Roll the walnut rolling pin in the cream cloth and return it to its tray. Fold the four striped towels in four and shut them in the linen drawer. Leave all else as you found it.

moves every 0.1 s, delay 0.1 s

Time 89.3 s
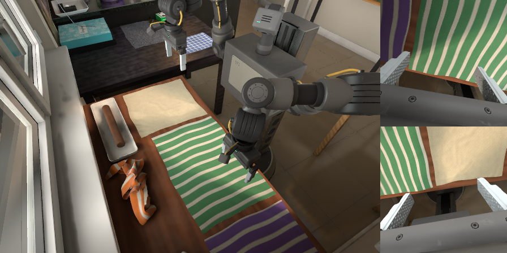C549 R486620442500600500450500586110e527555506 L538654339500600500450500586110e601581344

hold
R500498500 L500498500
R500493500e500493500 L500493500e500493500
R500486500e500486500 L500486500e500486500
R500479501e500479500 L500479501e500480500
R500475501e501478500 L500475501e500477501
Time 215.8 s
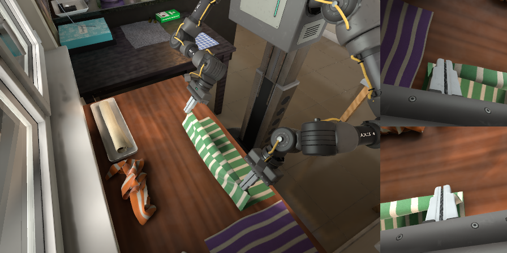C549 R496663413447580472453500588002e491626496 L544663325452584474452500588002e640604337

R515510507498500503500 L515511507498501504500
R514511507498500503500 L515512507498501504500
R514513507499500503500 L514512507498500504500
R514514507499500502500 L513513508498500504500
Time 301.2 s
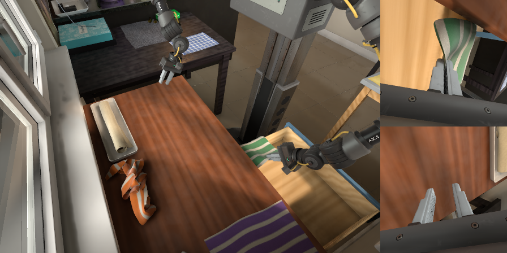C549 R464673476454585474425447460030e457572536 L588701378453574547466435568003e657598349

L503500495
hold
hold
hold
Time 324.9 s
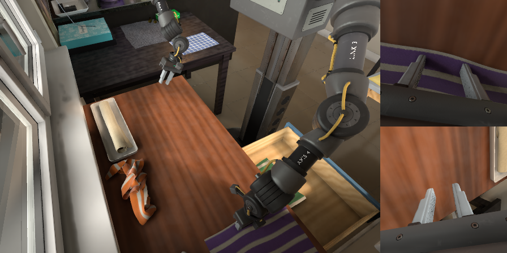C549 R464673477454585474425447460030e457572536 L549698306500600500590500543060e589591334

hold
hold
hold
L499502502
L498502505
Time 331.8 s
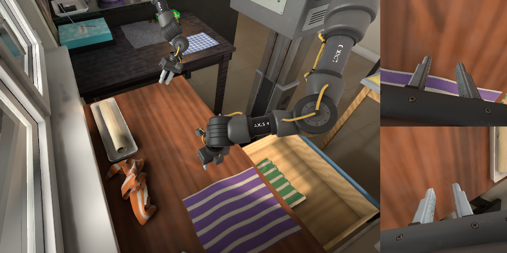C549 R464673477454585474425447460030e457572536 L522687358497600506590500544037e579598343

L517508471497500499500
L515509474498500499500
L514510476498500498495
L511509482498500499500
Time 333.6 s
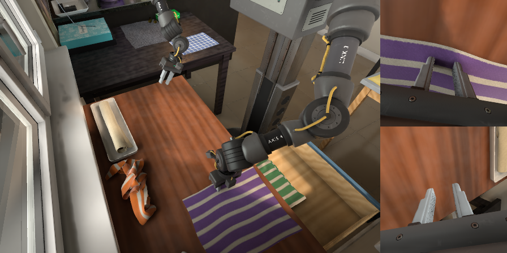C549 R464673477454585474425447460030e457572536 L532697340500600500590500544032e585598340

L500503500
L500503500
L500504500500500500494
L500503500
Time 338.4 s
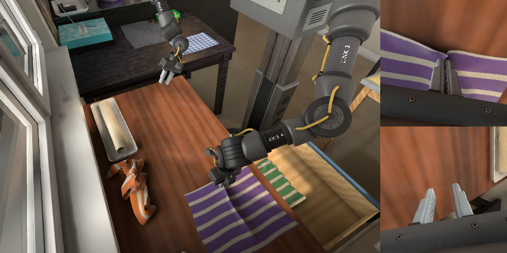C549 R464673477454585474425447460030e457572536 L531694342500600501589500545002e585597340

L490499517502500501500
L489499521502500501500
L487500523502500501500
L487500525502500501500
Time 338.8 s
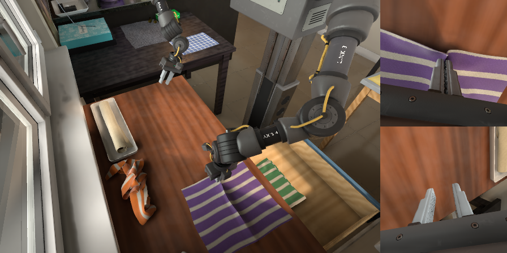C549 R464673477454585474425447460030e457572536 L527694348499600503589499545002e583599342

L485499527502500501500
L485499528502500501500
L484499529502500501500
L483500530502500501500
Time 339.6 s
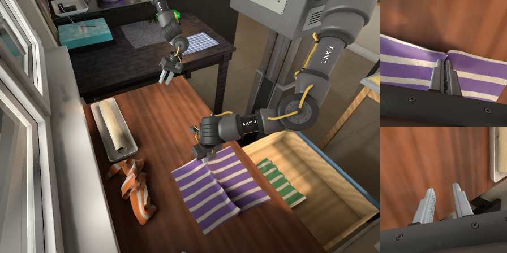C549 R464673477454585474425447460030e457572536 L515694371496599510589499545002e573603351

L485500526
L486500524502500501500
L487500523502500501500
L487500523502500501500
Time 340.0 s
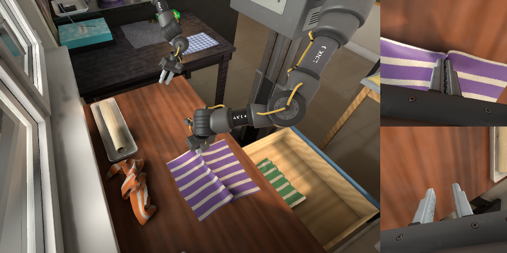C549 R464673477454585474425447460030e457572536 L508693381495599512589499545002e567605357

L488500524502500501500
L487500524502500501500
L487500524502500501500
L486500525502500501500
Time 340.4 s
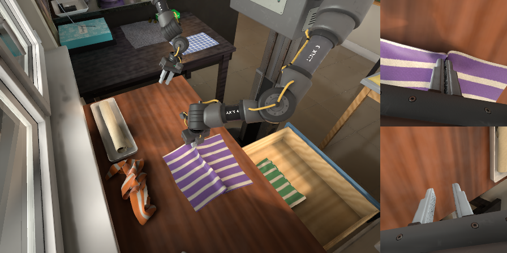C549 R464673477454585474425447460030e457572536 L503693391493599515589499545002e563606362

L486500524502500501500
L487500524502500502500
L487500524502500502500
L487500525503500501500
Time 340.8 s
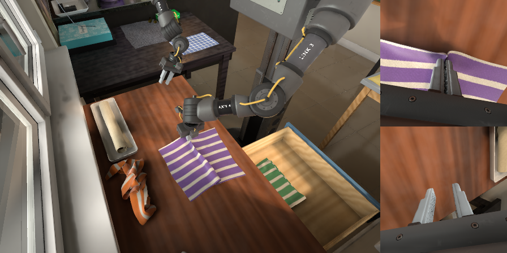C549 R464673477454585474425447460030e457572536 L498694400492598517589500545002e558607368

L487500523
L487500522502500501500
L488500521
L489500520502499501500
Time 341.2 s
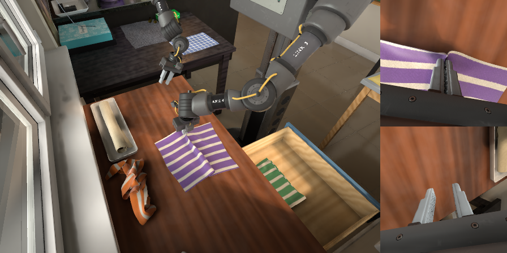C549 R464673477454585474425447460030e457572536 L492694410491597520589499545002e554607375

L490500519502499501500
L491500518502500501500
L492500516501500501500
L492500514501500501500
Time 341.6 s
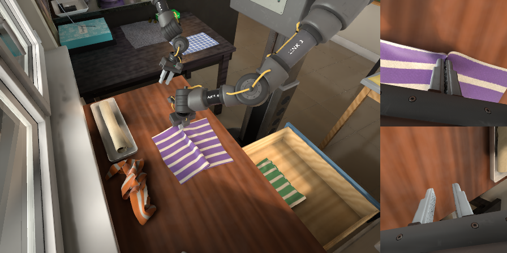C549 R464673477454585474425447460030e457572536 L488694418489597523589499546002e550606381

L494500511501500501500
L495500510502500501500
L496501508
L496503506
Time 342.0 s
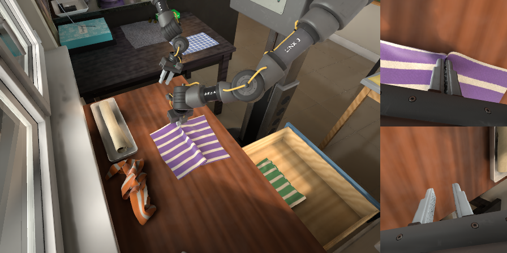C549 R464673477454585474425447460030e457572536 L485694423488596524589499546002e548606385

L496504505
L497504505
L498504504
L499503503
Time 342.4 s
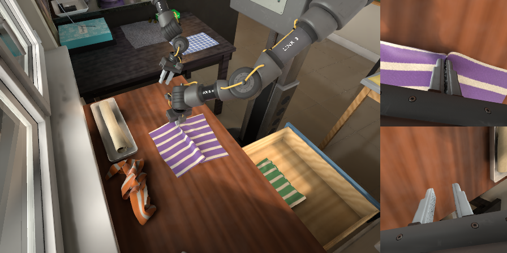C549 R464673477454585474425447460030e457572536 L484695425488596525589499546002e546606388

hold
hold
hold
L500500500500500500510
L500500500500500500507
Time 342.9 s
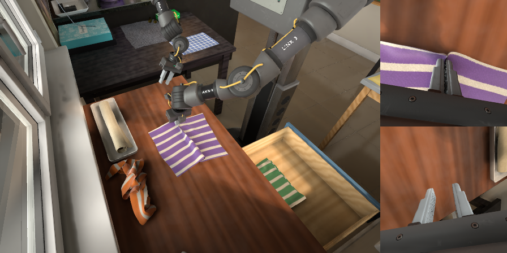C549 R464673477454585474425447460030e457572536 L483696426488596525589499546002e546606389

hold
hold
L501500500500500500508
hold
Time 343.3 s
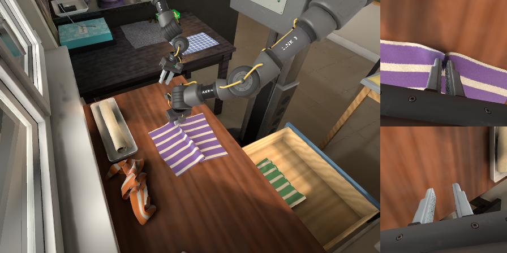C549 R464673477454585474425447460030e457572536 L483696426488596525589499546008e546606389

hold
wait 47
L500498499500500500503
L500496499
L500493498500500500507
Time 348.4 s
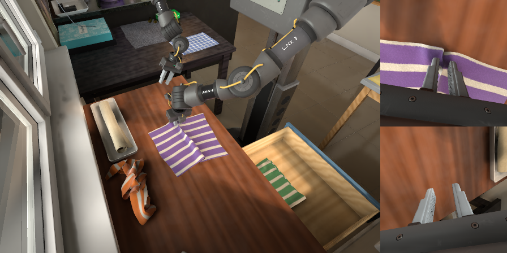C549 R464673477454585474425447460030e457572536 L484696426488596525589499546016e546606389

L501490498
R501500499500500499500 L502488497500500500503
R501500497501500498500e501503501 L503487497
R502501493501499497500e501504499 L503487496500500500504
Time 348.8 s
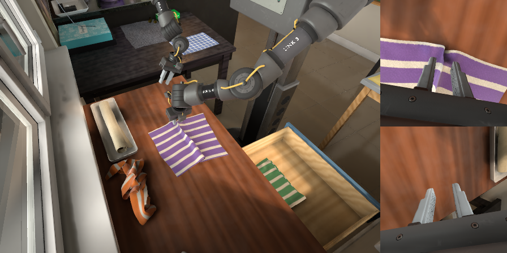C549 R465673477455585474425448460030e457572536 L484692425488596525589499546026e547606386

R504502490501499496500 L503488495
R506503486501499494500 L504489493499500500504
R506503483502500494500 L505491492498500500500
R507504479502500494500 L507493488496500501504
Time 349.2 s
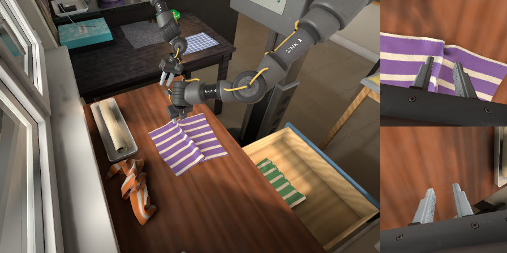C549 R466674473460588474422452459030e457573534 L485687423488596524589500546034e549606382

R508504477502500494500 L510494483495500502500
R509505476502499493500 L513494480495499502504
R509505475502499493500 L516494477494499502500
R509506476502499493500e502501471 L517495475494499501504e515499478
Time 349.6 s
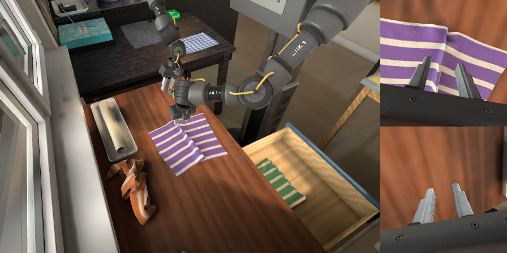C549 R469676464468592476419461457030e458575524 L489685417485597518588505547042e553607376

R509505476502499493500 L517495473494499502500
R509505477502499493500 L516495473494499502504
R508505478502499494500 L517496473493500502500
R508506479502499494500 L516497475493500502505
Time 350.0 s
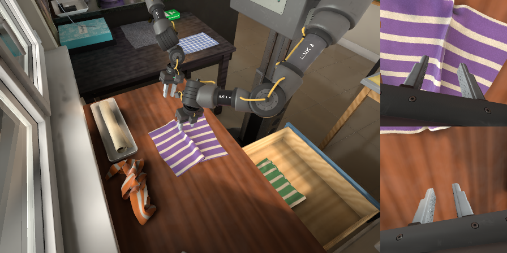C549 R472678454477595479416470455030e459576513 L496683406482598510588511547050e560607367

R508506479502500494500 L515498477494499502500
R508507479502500494500 L513500479495499501500
R508507478502500494500 L512501479495499501500
R509509478502500494500 L511502480495499502500
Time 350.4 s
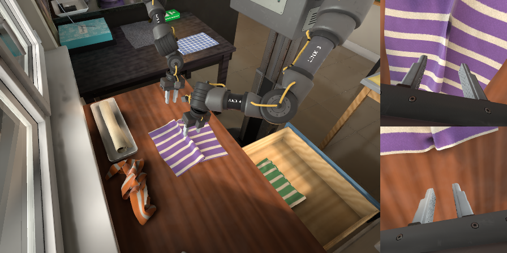C549 R476680446485597481414478454030e461578505 L501681397480598501587517547055e566607360

R510509478502500494500 L511503481496499502500
R510509477501500494500 L511504481496499502503
R508508477501499495500e511505475 L511504481496499502500
R508509479502500495500e511503477 L511505482495499502500
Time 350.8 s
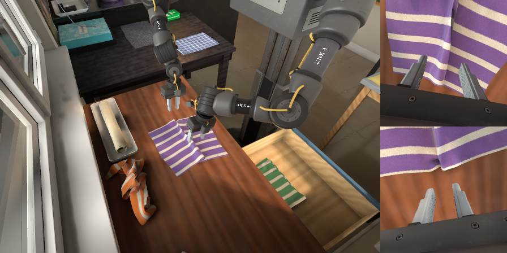C549 R479684437494598484412487453030e465581496 L506683389477597495586522547058e572607356

R507508480502500495500 L510505483496499502500
R507508483501500495500 L509505485496499502500
R506506486501499495500 L507504487496499502500
R505504490501500496500 L505503491497499501500
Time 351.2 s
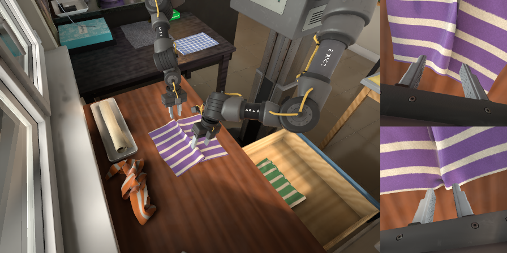C549 R482687429500599486412494453030e469583487 L510684383475596490584527546058e578607352

R502503493501500496500 L504502493497499501500
R502502495 L502501496
hold
hold
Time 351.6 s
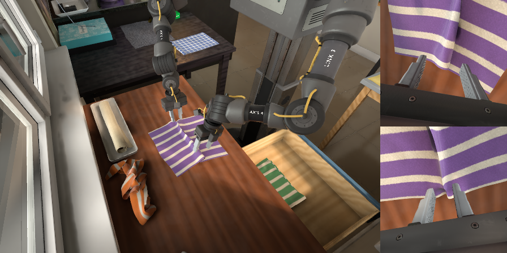C549 R484689425506599488412500453030e472584483 L512686379473595485583531546058e580607351

hold
R500501500 L499502500502500497500
R500502499 L498503499504500494500
R501504497 L495505498505500491500
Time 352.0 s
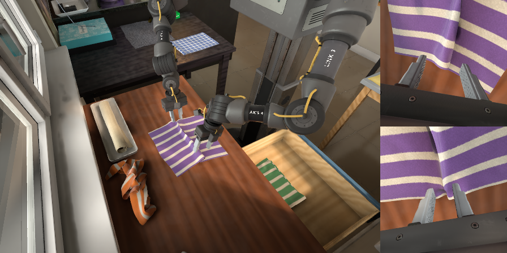C549 R484689425506599487412500453030e472584483 L512686379475596486584529546058e580607351

R501505496 L494507498506499489497
R502506496 L494509498506499488500
R502506496 L495510498506500489500
R502506497 L495510498506500490500
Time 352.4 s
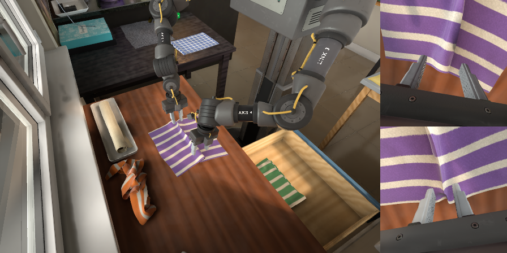C549 R484691424507599487412500453030e474585482 L510689378488599493586514549055e571606355

R501506498 L497509499505500492500
R500506499 L498508500503500495500
R500506500 L500509500
R501506500 L500509499
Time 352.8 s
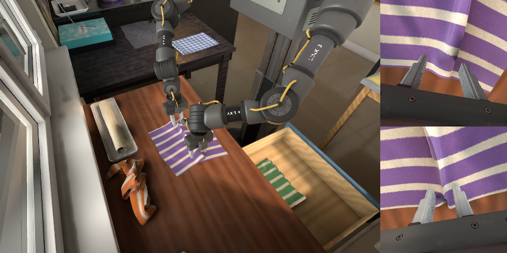C549 R485694423506599487412500453030e476587480 L508693377500600500587500549055e563604359

R501506500 L501508500
R501505500 L500506501
R499503500 L500505501
hold
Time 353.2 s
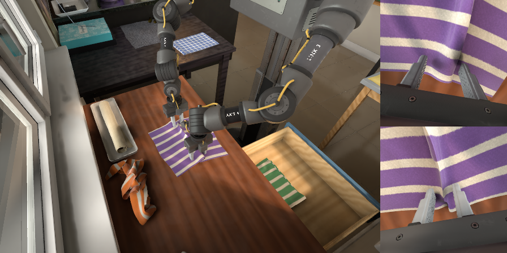C549 R485696423506599487412500453030e477589480 L508696377500600500587500549055e563605361

hold
hold
hold
R500501500 L500501500
R500502500 L500502500
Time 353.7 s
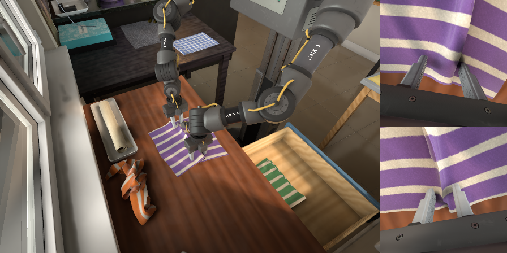C549 R485696423506599487412500453030e477589480 L508697377500600500587500549055e563605361

R501502500501500499500 L500502500
R501502500501500499497 L500502500
R500502500500500500500 L500502500
R500502500 L501503500
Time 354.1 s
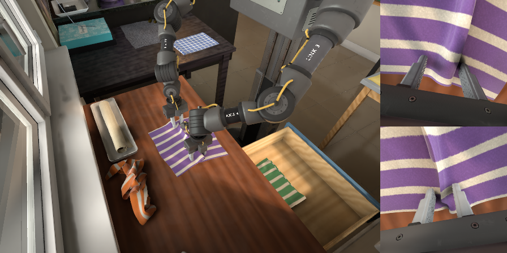C549 R485697422507599488412501453027e478589479 L508698377500600500587500549055e563605361

R500502500500500500496 L501503500500500500507
R500503500
L501502500
hold
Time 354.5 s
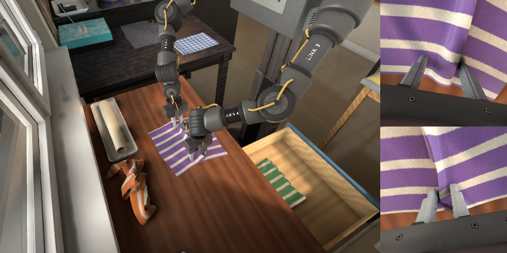C549 R485697422507599488412500453023e479590479 L508698377500600500587500549061e563605361

hold
R500502500 L500501500
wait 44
R500503500500500500496 L500501499500500500507
hold
R501502500
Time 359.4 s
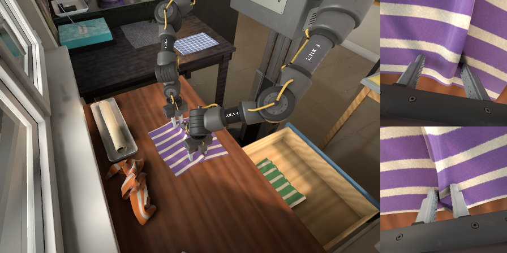C549 R485697422507599488412500453023e479590479 L508698377500600500587500549062e563605361

hold
R500502500500500500496 L500501500500500500507
L500502500
hold
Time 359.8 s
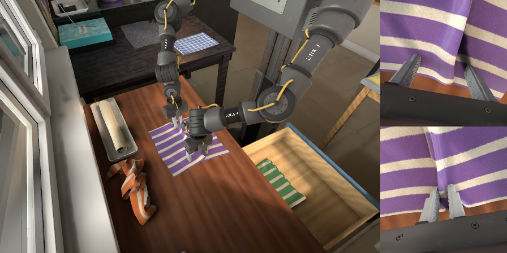C549 R485697422507599488412500453015e479590478 L508698377500600500587500549076e563605361

hold
hold
R500503501 L501503500
hold
hold
R500502500 L500502500
hold
hold
L501503500
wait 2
R500503501
L500502500
hold
R500502501
L501503500
